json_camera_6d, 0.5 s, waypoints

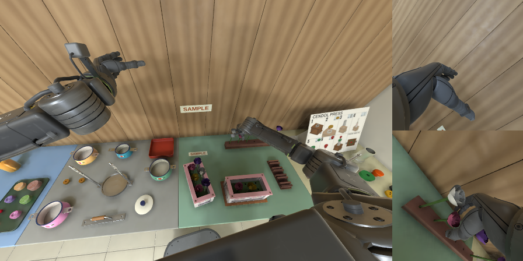R 275 28 797, 29 65 70, -8 -72 69, 46, tips 13 10 105, 20 69 106, 5 69 106, -8 34 55, -18 33 50. L -181 -190 351, 55 -60 58, 84 41 -37, 81, tips 13 10 103, 18 -89 104, 3 -90 105, -11 -90 102, -24 -88 86. Base. Camera 726, 0 -67 -74
{"right": {"position": [0.275, 0.028, 0.797], "rotation": [-0.954, 0.258, 0.154, -0.081, -0.716, 0.693], "gripper": 0.046, "thumb": [0.013, 0.010, 0.105], "index": [0.020, 0.069, 0.106], "middle": [0.005, 0.069, 0.106], "ring": [-0.008, 0.034, 0.055], "little": [-0.018, 0.033, 0.050]}, "left": {"position": [-0.181, -0.190, 0.351], "rotation": [0.015, -0.691, -0.723, 0.835, 0.406, -0.371], "gripper": 0.081, "thumb": [0.013, 0.010, 0.103], "index": [0.018, -0.089, 0.104], "middle": [0.003, -0.090, 0.105], "ring": [-0.011, -0.090, 0.102], "little": [-0.024, -0.088, 0.086]}, "base": [0.000, 0.000, 0.000]}

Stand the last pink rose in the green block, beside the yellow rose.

{"right": {"position": [0.276, 0.029, 0.798], "rotation": [-0.954, 0.257, 0.155, -0.081, -0.716, 0.693], "gripper": 0.032, "thumb": [0.013, 0.017, 0.105], "index": [0.020, 0.062, 0.106], "middle": [0.005, 0.061, 0.106], "ring": [-0.008, 0.034, 0.055], "little": [-0.018, 0.033, 0.050]}, "left": {"position": [-0.181, -0.190, 0.351], "rotation": [0.014, -0.690, -0.724, 0.835, 0.406, -0.370], "gripper": 0.081, "thumb": [0.013, 0.010, 0.103], "index": [0.018, -0.089, 0.104], "middle": [0.003, -0.090, 0.105], "ring": [-0.011, -0.090, 0.102], "little": [-0.024, -0.088, 0.086]}, "base": [0.000, 0.000, 0.000]}
